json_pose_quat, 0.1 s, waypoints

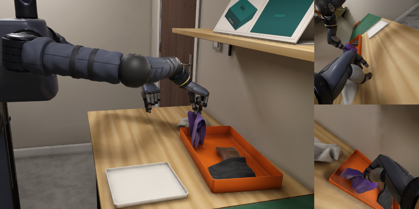R 668 -71 149, 8 0 -100, 100 4 8, 0, tips 15 41 126, 16 54 126, 6 45 63, -10 43 56, -22 42 51. L 509 151 95, 3 -21 -98, -12 97 -21, 10, tips 15 -29 125, 15 -65 125, 7 -44 74, -10 -40 66, -21 -39 60. Base. Camera 265 -1173 520, 20 94 -28, 98 -20 2
{"right": {"position": [0.668, -0.071, 0.149], "rotation": [0.030, 0.694, 0.719, 0.029], "gripper": 0.000, "thumb": [0.015, 0.041, 0.126], "index": [0.016, 0.054, 0.126], "middle": [0.006, 0.045, 0.063], "ring": [-0.010, 0.043, 0.056], "little": [-0.022, 0.042, 0.051]}, "left": {"position": [0.509, 0.151, 0.095], "rotation": [0.010, -0.059, 0.993, -0.106], "gripper": 0.010, "thumb": [0.015, -0.029, 0.125], "index": [0.015, -0.065, 0.125], "middle": [0.007, -0.044, 0.074], "ring": [-0.010, -0.040, 0.066], "little": [-0.021, -0.039, 0.060]}, "base": [0.000, 0.000, 0.000]}

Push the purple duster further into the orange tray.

{"right": {"position": [0.666, -0.071, 0.148], "rotation": [0.030, 0.693, 0.719, 0.035], "thumb": [0.018, 0.066, 0.116], "index": [0.021, 0.029, 0.115], "middle": [0.006, 0.044, 0.063], "ring": [-0.010, 0.044, 0.056], "little": [-0.021, 0.041, 0.052]}, "left": {"position": [0.509, 0.151, 0.096], "rotation": [0.008, -0.053, 0.993, -0.110], "thumb": [0.015, -0.029, 0.124], "middle": [0.006, -0.043, 0.074], "ring": [-0.010, -0.040, 0.065], "little": [-0.022, -0.039, 0.059]}, "base": [0.000, 0.000, 0.001]}
